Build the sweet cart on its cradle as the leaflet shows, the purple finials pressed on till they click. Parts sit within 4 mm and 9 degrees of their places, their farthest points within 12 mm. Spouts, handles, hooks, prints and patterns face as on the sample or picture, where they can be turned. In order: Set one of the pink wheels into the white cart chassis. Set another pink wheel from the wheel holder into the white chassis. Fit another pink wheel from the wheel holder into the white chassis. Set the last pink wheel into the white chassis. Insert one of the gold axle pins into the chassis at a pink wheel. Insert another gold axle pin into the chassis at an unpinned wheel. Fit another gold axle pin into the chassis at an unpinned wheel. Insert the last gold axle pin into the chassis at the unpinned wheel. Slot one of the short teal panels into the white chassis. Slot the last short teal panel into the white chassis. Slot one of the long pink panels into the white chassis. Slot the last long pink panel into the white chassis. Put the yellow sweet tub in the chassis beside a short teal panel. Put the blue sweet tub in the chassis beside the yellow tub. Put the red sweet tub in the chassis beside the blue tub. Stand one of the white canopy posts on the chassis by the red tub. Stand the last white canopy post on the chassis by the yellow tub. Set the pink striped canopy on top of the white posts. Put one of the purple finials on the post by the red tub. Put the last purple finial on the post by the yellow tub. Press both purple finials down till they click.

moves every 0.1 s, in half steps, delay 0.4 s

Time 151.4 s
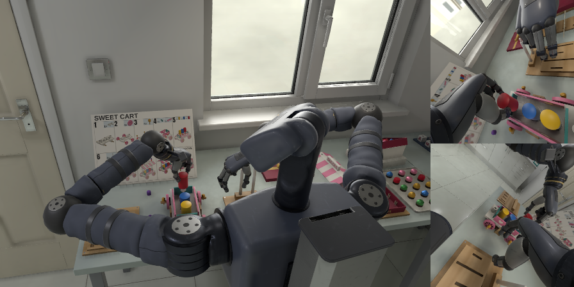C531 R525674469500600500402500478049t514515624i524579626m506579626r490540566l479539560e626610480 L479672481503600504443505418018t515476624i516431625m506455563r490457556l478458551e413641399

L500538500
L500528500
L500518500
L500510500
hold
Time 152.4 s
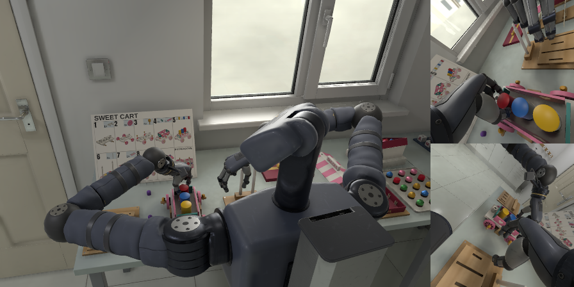C531 R525674469500600500402500478049t514515624i524579626m506579626r490540566l479539560e626610480 L479687481504600504443505418018t515476624i516431625m506455563r490457556l478458551e413646398

Rt500504500i500495500m500496500 Lt500503500i501497500
R502496500500502500500 L500496500500502500500t500504500i500496500
R507486508500510500500t500499500m500500501 L500482500t500507500i500493500m500501505r500500503l501502503
R517474521500518500500t500504499i499497499m500498499r500500499l500500499 L498464500t500505500m500502507r500501504l500501503
R530468536500526502500t500502500i499500500m500499500r500501500l500501500 L486458493500502500500m500502508r500502507l501502506
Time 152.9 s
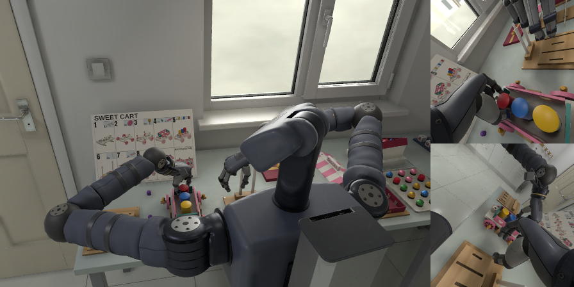C531 R525674469500600500402500478036t515520624i524572626m506572625r490540566l479539560e626610480 L479687481504600504444505418021t515478624i515429625m506455563r490457556l478458551e413646398

R541466551500532502500t500504499i500498499m500498499 L469460484500504502500m500500506r500501504l500501503
R547472557500536502500t500508499i500496499m500496499r500501498l500501498e554488467 L446470473498504502500m500499504r500499504l501502503
R548476561500538502500t500499500i500501500m500501500r500499500l500499500e550490467 L424478463498506502500m500499503r500500502l501501503
R548478561502536502500t500502500i500499500m500499500r500499500l500499500e546498471 L412486458498508502500r500500502
R548482561502536502500t500496501i500503501m500503501e542502473 L411492456498508502500
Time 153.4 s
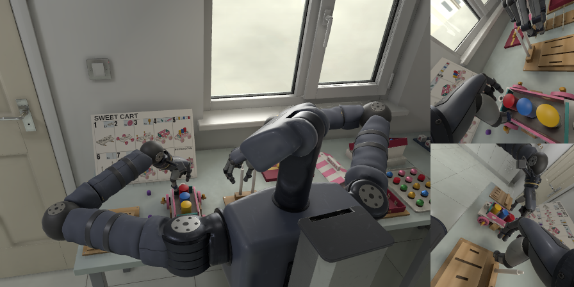C531 R530668475499600500400499494029t515524624i523568625m506569625r490540566l479539559e631608477 L477680480504600504442505419030t515484624i515422625m506458570r490459561l478460555e413644397

R550492563502536502500m500501501r500500501e538504474 L413494456496508502500r500501501l500500501
R550504563500536502500e533508478 L413494456496508502500r500501501
R543522557502536502500 L414494459498506502500
R535546546502538500500 L422494463498506502500r500500501
R520564527502538500500 L440496470498506502500
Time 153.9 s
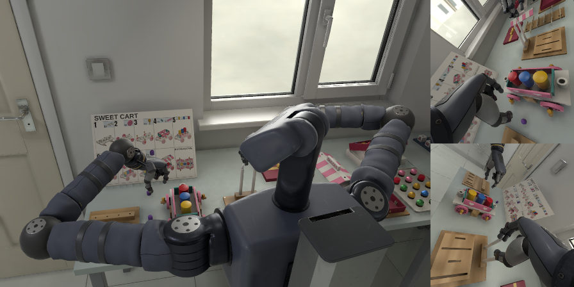C531 R543662492496600501404496528027t515526624i523568625m506569625r490540565l479539559e644607469 L455675470502600502437503422031t515485624i515421625m506457574r490459565l479461559e409640381

R509574513502536502500 L457498479498504502500
R498568500502530502500 L479500491
R492554494502522502500 L494500498
R485536485502514500500e479506519 L500500500
R477522477e477500519
